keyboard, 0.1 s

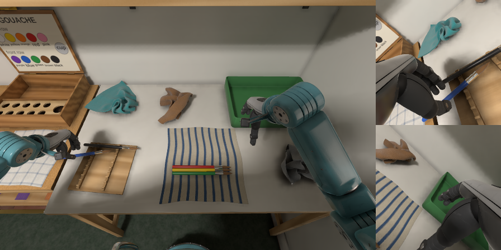R 189 440 347, 0 100 0, 0 0 100, 96, tips 15 -12 123, 21 106 124, 4 106 125. L -407 568 328, 4 100 0, 11 -1 -99, 22, tips 15 -28 124, 21 -65 125, 4 -65 125. Base. Head 0 52. Camera 651, 0 78 62, 100 0 0

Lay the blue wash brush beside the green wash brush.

L> a5 f8 w5 l1 x1
